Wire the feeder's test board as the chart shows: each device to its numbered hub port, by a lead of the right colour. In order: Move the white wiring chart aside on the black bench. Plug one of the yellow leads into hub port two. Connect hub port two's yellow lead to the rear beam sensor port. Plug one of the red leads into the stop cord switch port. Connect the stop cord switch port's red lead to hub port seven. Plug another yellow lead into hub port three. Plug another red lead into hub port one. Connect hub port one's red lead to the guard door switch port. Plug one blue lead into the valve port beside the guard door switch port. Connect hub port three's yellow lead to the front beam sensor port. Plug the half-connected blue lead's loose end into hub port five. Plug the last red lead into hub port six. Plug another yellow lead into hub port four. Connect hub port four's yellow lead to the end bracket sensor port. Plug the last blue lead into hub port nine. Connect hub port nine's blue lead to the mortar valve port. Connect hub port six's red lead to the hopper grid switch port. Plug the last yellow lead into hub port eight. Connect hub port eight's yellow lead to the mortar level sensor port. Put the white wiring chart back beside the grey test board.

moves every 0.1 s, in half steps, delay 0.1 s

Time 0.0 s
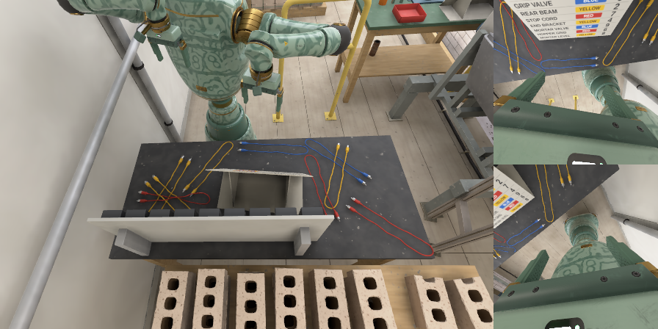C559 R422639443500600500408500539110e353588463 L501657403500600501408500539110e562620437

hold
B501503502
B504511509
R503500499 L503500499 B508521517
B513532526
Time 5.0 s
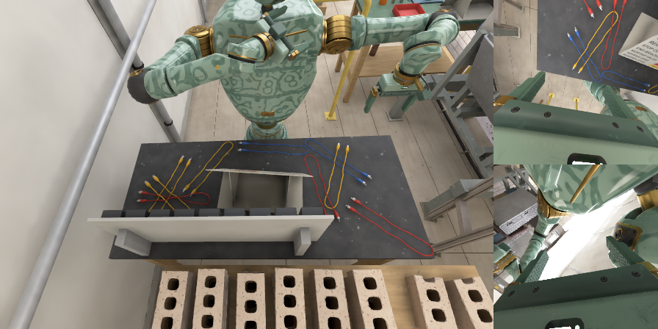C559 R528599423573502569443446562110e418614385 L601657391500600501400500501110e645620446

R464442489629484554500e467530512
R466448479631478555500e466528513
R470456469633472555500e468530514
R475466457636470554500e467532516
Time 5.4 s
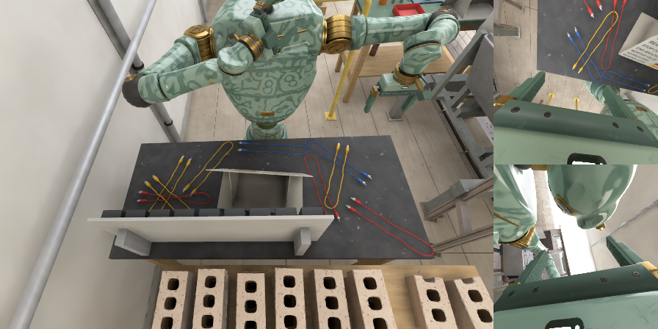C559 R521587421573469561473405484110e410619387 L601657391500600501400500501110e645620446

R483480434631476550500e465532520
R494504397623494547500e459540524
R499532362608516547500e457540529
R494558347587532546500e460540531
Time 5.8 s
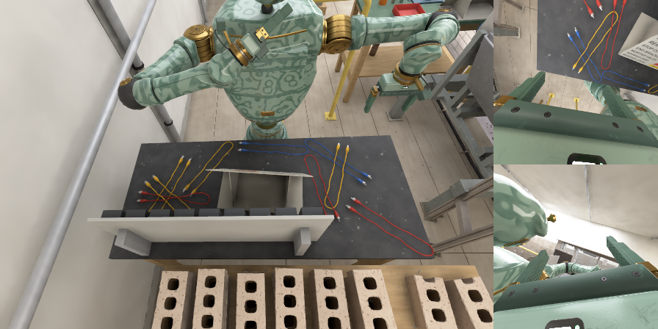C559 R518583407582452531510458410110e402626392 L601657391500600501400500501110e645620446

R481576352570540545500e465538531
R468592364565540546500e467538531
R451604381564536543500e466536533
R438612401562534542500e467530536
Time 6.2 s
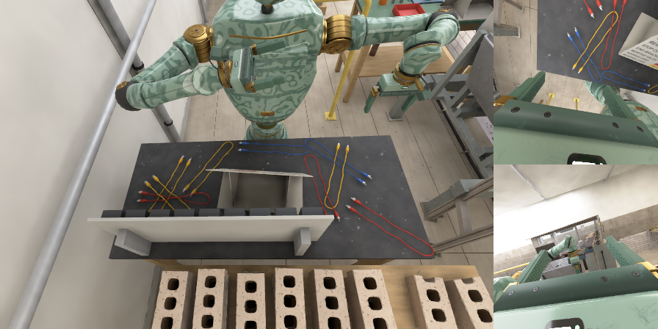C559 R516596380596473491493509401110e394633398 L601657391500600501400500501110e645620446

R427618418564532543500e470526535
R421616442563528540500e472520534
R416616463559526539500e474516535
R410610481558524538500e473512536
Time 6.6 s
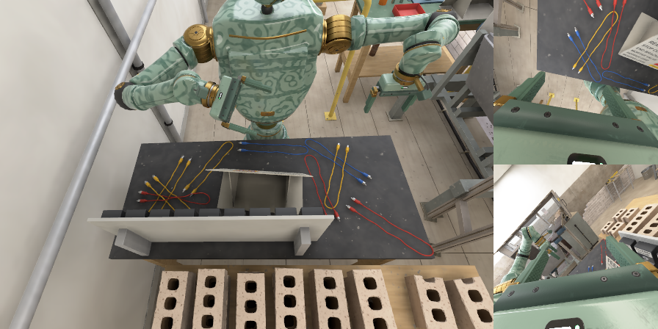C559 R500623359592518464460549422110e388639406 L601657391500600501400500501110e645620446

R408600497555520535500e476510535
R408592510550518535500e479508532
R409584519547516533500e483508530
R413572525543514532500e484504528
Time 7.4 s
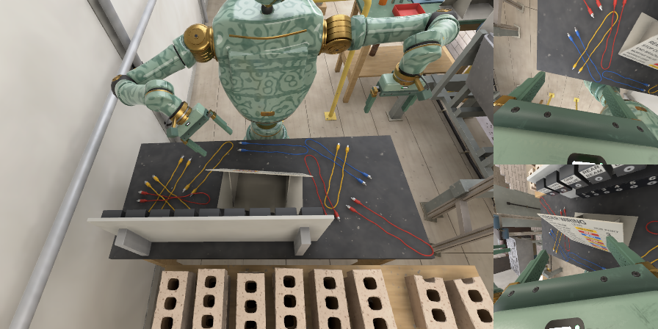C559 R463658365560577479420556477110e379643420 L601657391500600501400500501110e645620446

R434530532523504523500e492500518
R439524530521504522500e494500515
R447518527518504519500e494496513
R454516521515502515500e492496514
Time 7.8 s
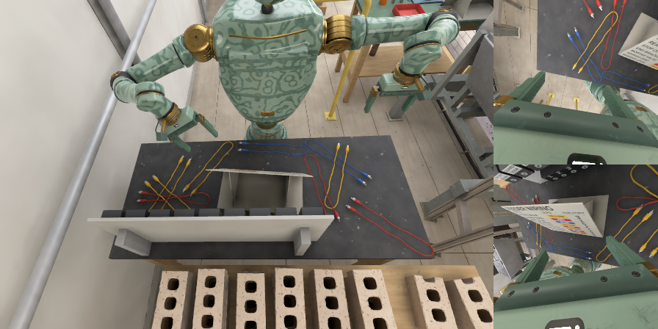C559 R448665372546588492411545489110e377643425 L601657391500600501400500501110e645620446

R462512518511502514500e496500509
R467508516510500511500e497500507
R475504513507500509500e498498506
R483504510504500506500e498498504
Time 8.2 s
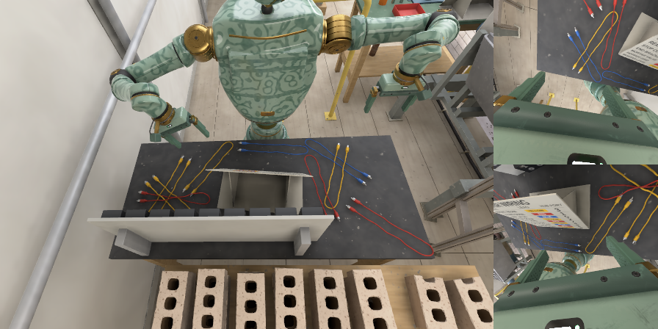C559 R440668376537593500407537495110e375642428 L601657391500600501400500501110e645620446

R491502505503500503500
R497500503
hold
hold
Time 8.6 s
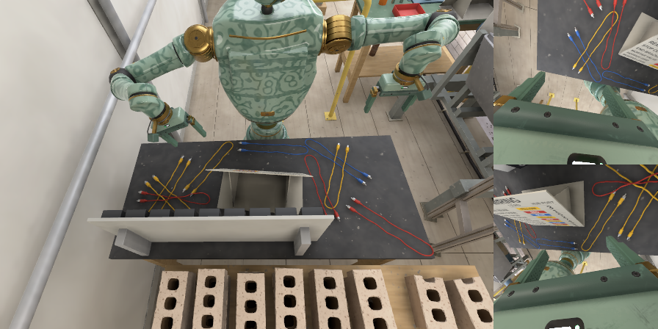C559 R437668377534594502406534496110e375642428 L601657391500600501400500501110e645620446

R500500500
L501498498
L505490489499502497500
L510480476499506493500
L514468463498512490500
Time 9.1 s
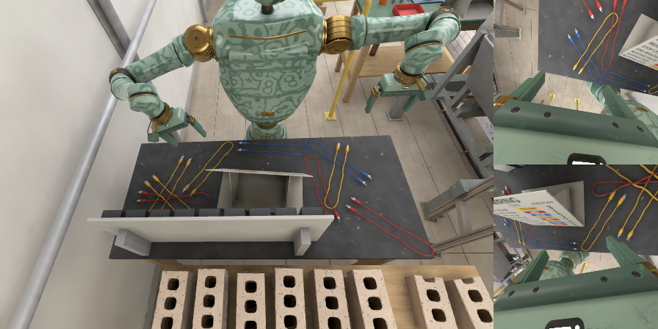C559 R437668377534594502406534496110e375642428 L602655390501600501400501502110e645619445

L512456446497518488500e486458461
L506446431495524487500e479454447
L493440416495530487500e469448432
L472438403495536487500e456450415
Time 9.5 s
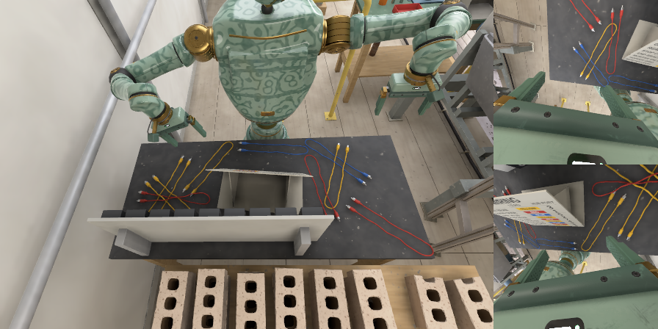C559 R437668377534594502406534496110e375642428 L604646377510600497402510516110e642610437

L446442394495544491500e445460402
L416452387497552497500e429474386
L389466389500558504500e418492382
L365488398503562512500e408518380
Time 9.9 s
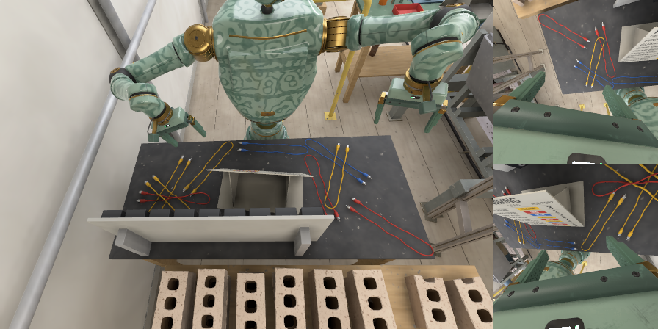C559 R437668377534594502406534496110e375642428 L594636357513599493411515543110e630601416

L345508409506566520500e400540385
L335530424511564529500e391558394
Re500500500 L330548444516562538500e387578408
L334562465519558546500e389592424
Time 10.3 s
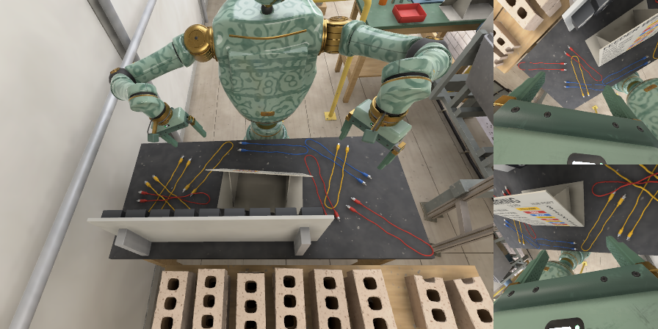C559 R437668377534594502406534496110e375642428 L558638337493600499443496582110e608607392

L345570485521552548500e394596443
L357578503524544550500e399600461
L374576515525536548500e409594478
L390572522525530543500e417584490
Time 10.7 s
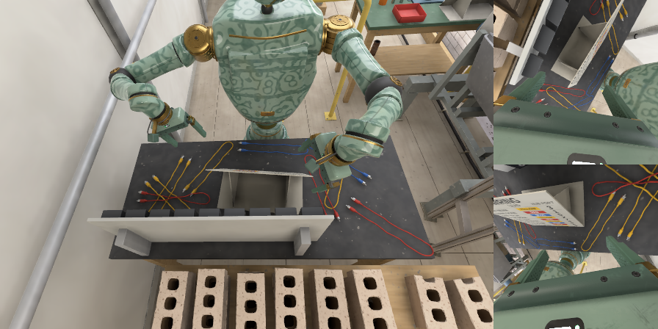C559 R437668377534594502406534496110e375642428 L527653335464590524481467593110e585626379

L410560526521524537500e431570498
L429550528517518531500e446556503
L451536522514510523500e465540506
L471520516509506515500e479524504
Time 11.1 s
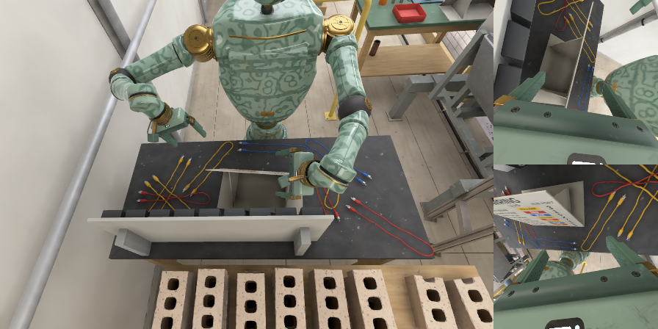C559 R437668377534594502406534496110e375642428 L509664340448573544506452588110e570640378

L491508507
hold
L500498500
hold
hold
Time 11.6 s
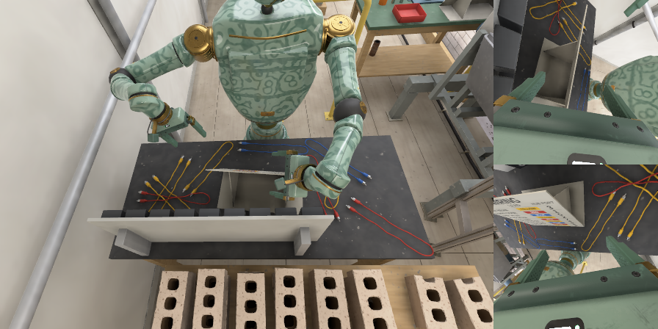C559 R437668377534594502406534496110e375642428 L507666341446570547510450586110e567644379

hold
L491510507500500500460
L481524514500500500460
L469538521500500500460
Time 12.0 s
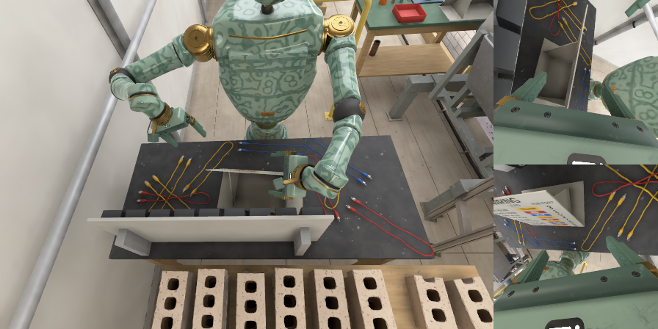C559 R437668377534594502406534496110e375642428 L505668342446570547510450586089e567644379

L460548526501500498476
L459550528
L464544528
L472536525
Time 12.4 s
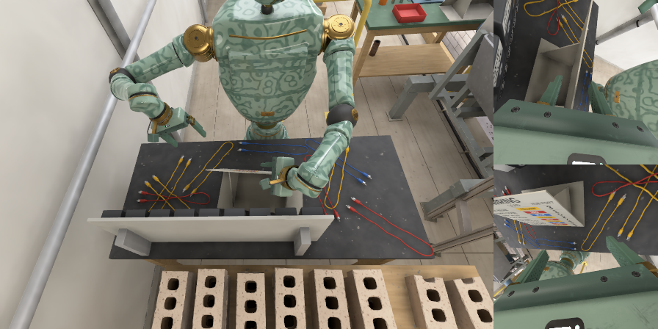C559 R437668377534594502406534496110e375642428 L497677347446570547509450586050e564652381

L481526518
L492512509
hold
L500500500
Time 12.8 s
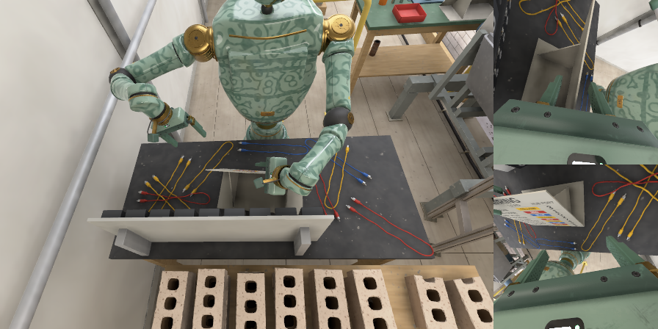C559 R437668377534594502406534496110e375642428 L494682350446570547509450586050e563657383

L500500500500498500460
L499498502500498500460
L502498501500500500460
L502500501500500500489
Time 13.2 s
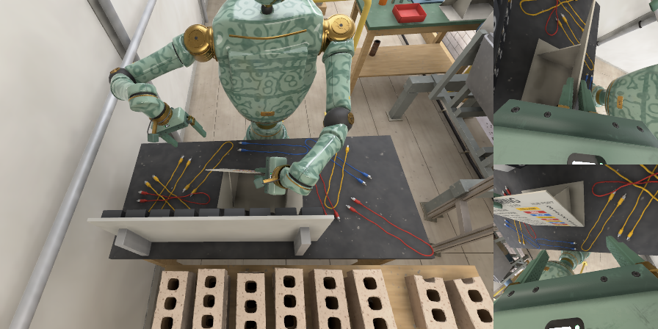C559 R437668377534594502406534496110e375642428 L494682350446570546509450586002e563658383

L500500500500500500500
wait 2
L500494500
L500488500
L500476500
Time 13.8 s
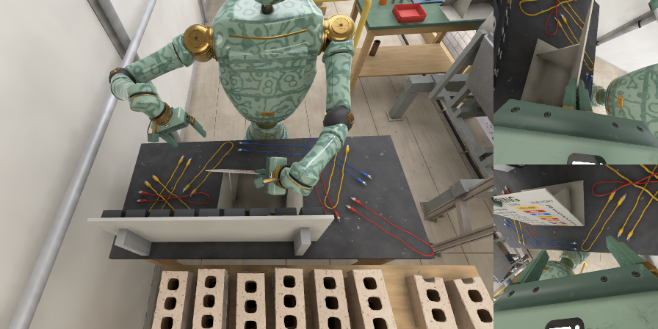C559 R437668377534594502406534496110e375642428 L494682350446570547509450586003e563658383

L503468503
L511464505500496500500
L525464507500492500500
L546470509501488503500
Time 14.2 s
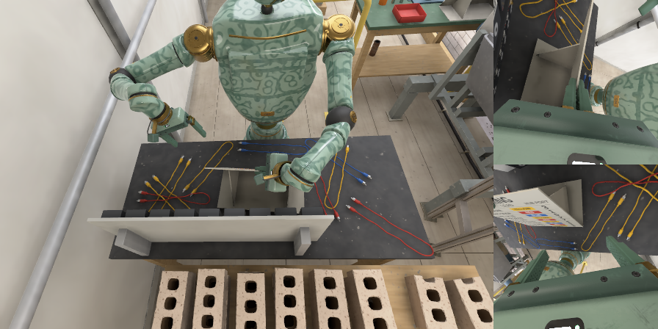C559 R437668377534594502406535496110e375642428 L494676350446571546508450586003e565655382

L566478513501482503500
L585488520502476501500e597536529
L601494524503470499500e608540543
L606498526502470501500
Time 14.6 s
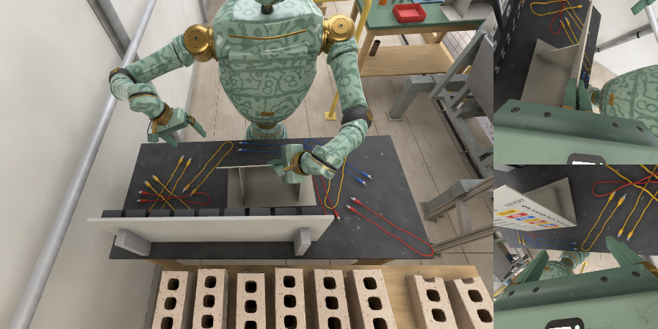C559 R437668377535594502406535496110e375642428 L507672353440570538496450587003e582660385

L606498526502470501500
L607500525502470501500
L607498525500468500500e598512571
L609498525500470500500e591508577
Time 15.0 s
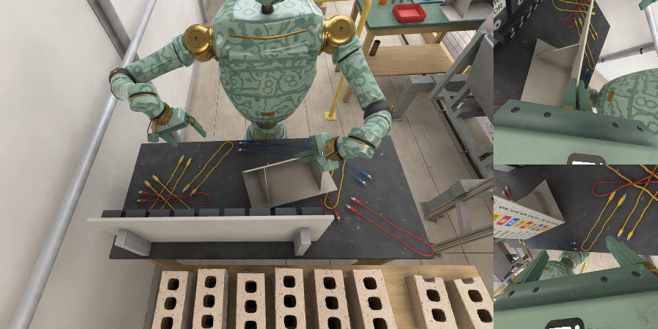C559 R437668377535594502406535496110e375642428 L529672358432570523477450583003e605666397

L609498525503470499500e585500580
L609500525503468499500
L609500525502468501500
L611500526502468501500
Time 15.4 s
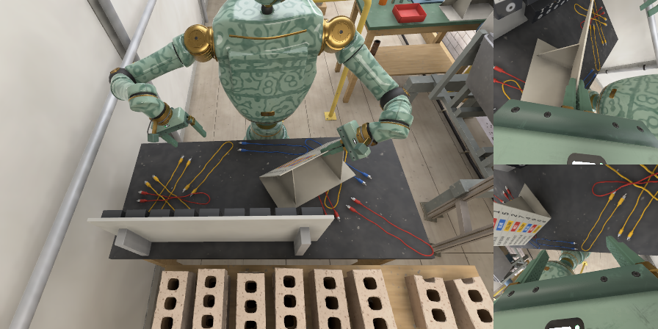C559 R437668377535594502406535496110e375642428 L551672363429570507458450576003e623666415

L610498528503468499500e563470601
L611498526501468498500e552468601
L609498525501470498500e542468599
L611500526503468499500e529478593
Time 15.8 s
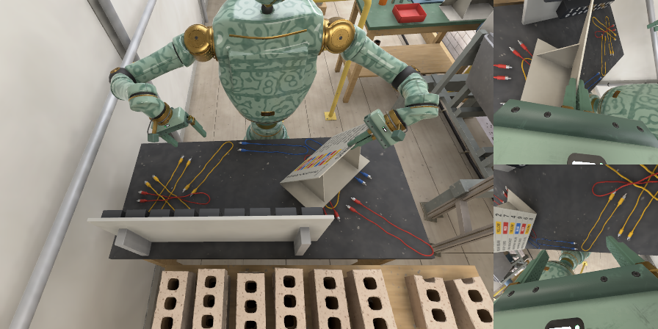C559 R437668377535594502406535496110e375642428 L574672368429570489441450564003e636661436

L608500527503468499500e512496584
L610500528500468500500e499514574
L611498526500468500500e491522561
L611500526502466501500
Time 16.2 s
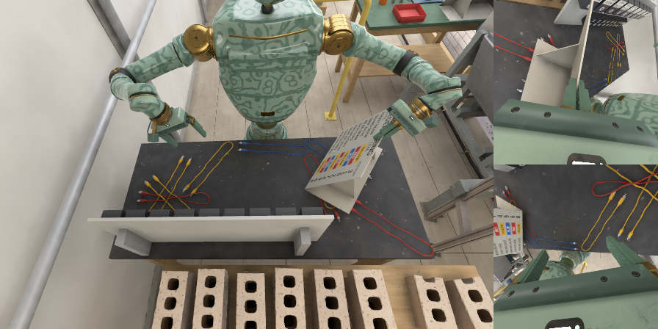C559 R437668377535594502406535496110e375642428 L594672372433570475429450550003e639660454

L611500524502466501500
L613502527501466503500
L614500528499466502500
L613500527500466500500e490514524
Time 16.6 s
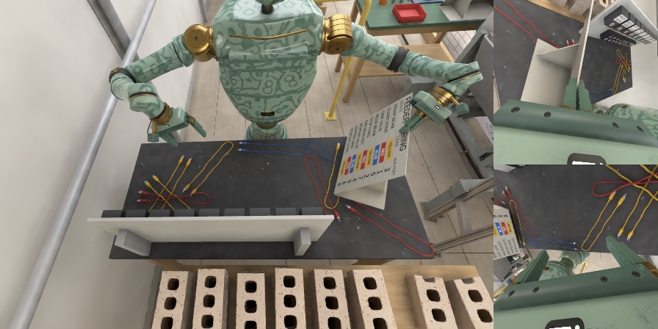C559 R437668377535594502406535496110e375642428 L618672377441571461419450532003e637664464

L611502526500466500500
L601504524499468502500
L586508522501472503500
L565516517502480501500
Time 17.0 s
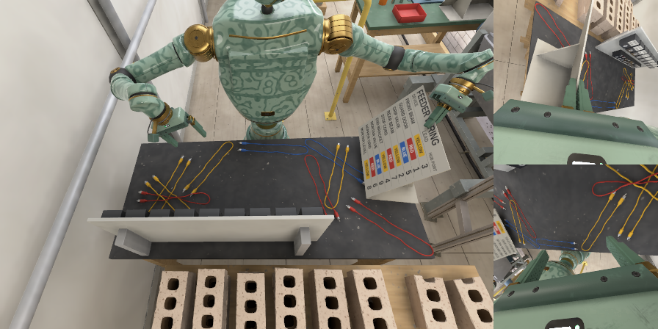C559 R437668377534594502406535496110e375642428 L643672383453570446414450510003e636665468

L544522510502486501500
L524526506499492502500
L509530504
L501528503
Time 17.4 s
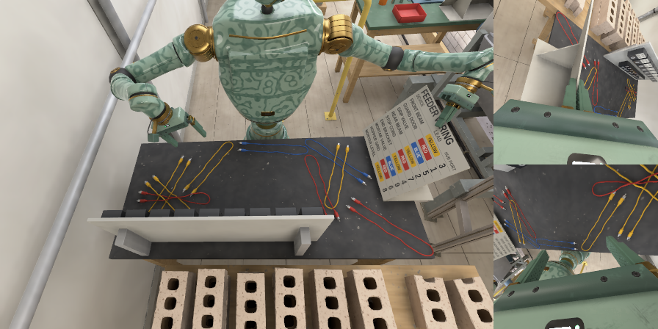C559 R437668377534594502406534496110e375642428 L653676385460570442413451500003e635667469

L499522502
L499516502
L500510500
L500504500
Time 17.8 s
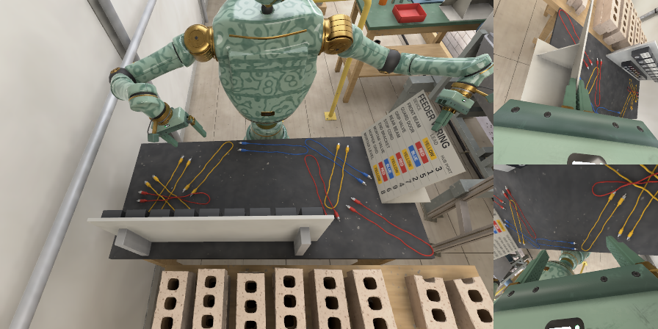C559 R437668377534594502406534496110e375642428 L653681385460570441413450500003e633670469

hold
hold
hold
L499498502500500500523
hold
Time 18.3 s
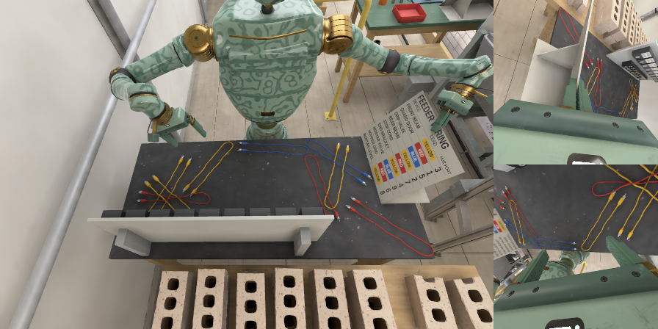C559 R437668377534594502406534496110e375642428 L653682385459570441413450500003e633670469

hold
L500500500
hold
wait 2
R492512492497510503460
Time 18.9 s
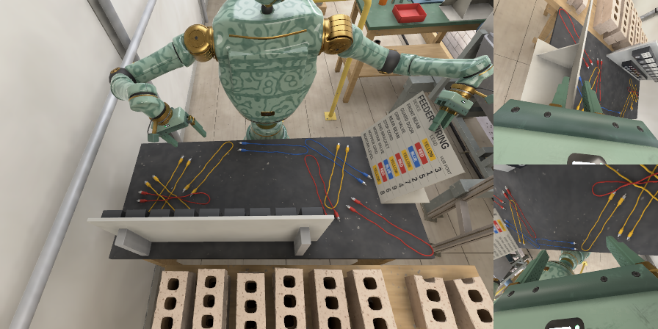C559 R437668377534594502406534496110e375642428 L653682385459570442413450500026e633670469

R483528484491524505460 L501498503
R473550473484542511460 L503492508
R462568462479556517460 L509482515
R453584458474562524464 L517468525
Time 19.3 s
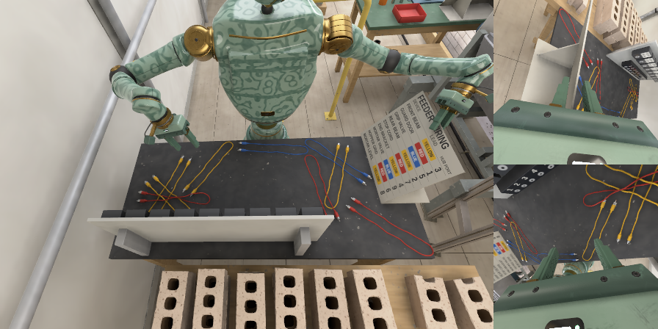C559 R434674374530595491405531510068e374643432 L654681386459570442413450500026e633670469

R448590460472562529500 L522458534e510478511
R445592472469554537500 L515452537503502499500
R443590482466544542500 L500456530505504498500
R446586494465532546500 L466466513510506498500
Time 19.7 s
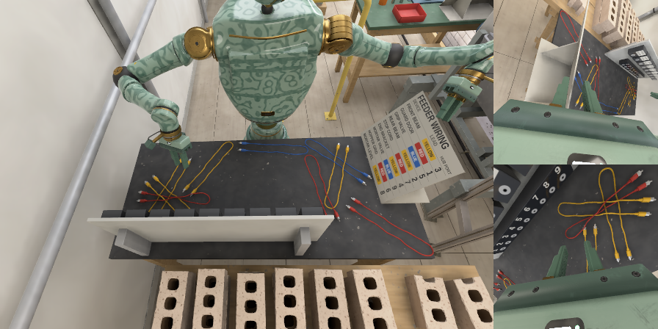C559 R422695366496593463413515547032e373647437 L657672393459571442413451500026e635665472

R450576504465518546500 L432480497515510496500
R461556509473508538500 L407490484518512495500
R474536510482502527500 L395496476520512494500
R488516508489500515500 L392498473522512494500e516472483
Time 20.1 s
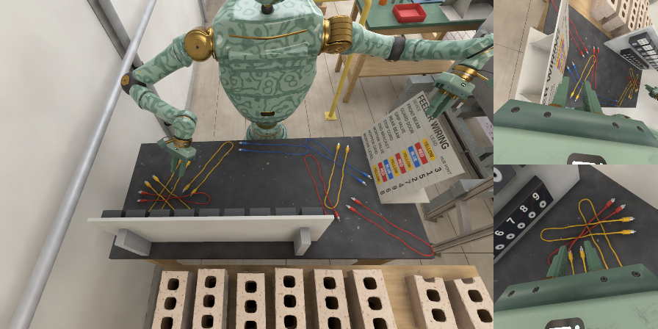C559 R413709366466577447417502555032e375656440 L642669392459578453411454501026e637660475

L392498473522514494500
L392498473520514494500
L389498474520512494500
L389498474520512494500
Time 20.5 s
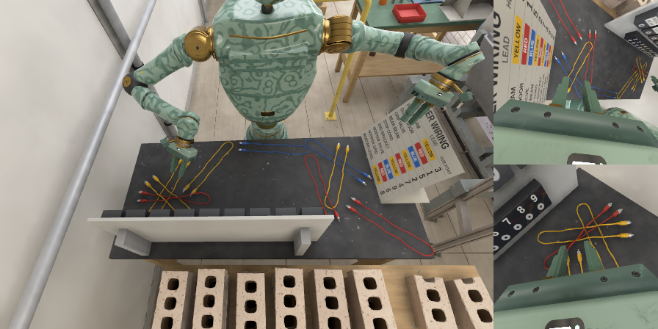C559 R412710367463574444416500555032e376657441 L620668386460586470409458502026e641652470

L390498472520512494500
L390498472522512494500
L391496475520512494500
L395496476519510495500
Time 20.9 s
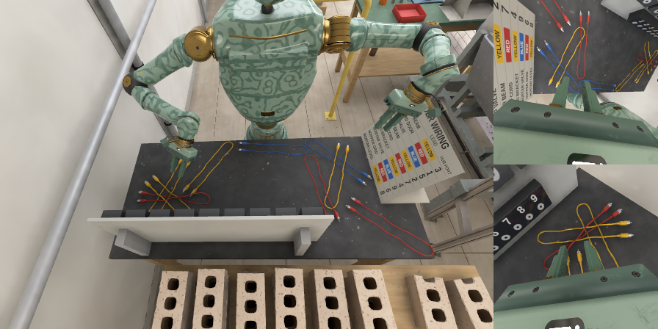C559 R412710367463574444416500555032e376657441 L600668382462591485408462504026e646635455

L403498477518508495500
L425498483512506497500
L449498487507504499500
L476498494504502500500
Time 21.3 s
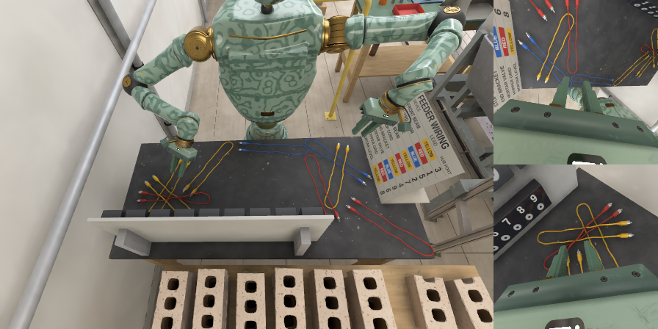C559 R412710367463574444416500555032e376657441 L579668377466594501406466505026e642614436

hold
L500498500499500502500
hold
hold
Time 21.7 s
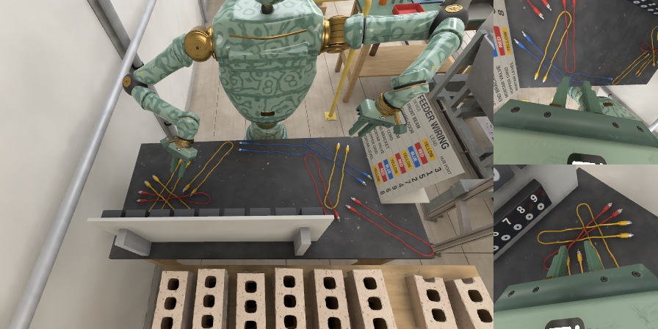C559 R412710367463574444416500555032e376657441 L577668376466594502406466505026e640611432

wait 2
R502514501
R504530500
R505550498500502500500
R508562497
